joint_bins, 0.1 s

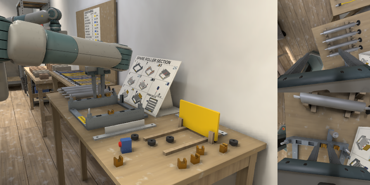R joints 80 0 -83 79 -101 95 -2, 599 117 66, 0 0 -100, 98 -18 0, 33. L joints 107 69 -89 110 -79 103 -66, 514 436 249, 0 0 -100, 95 -31 0, 128. Torso joints 676. Base. Camera -27 -907 375, 65 72 -24, 74 -67 1

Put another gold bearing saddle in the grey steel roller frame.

128 128 128 128 128 128 128 67 128 128 128 128 128 128 128 255 128 128 128 128
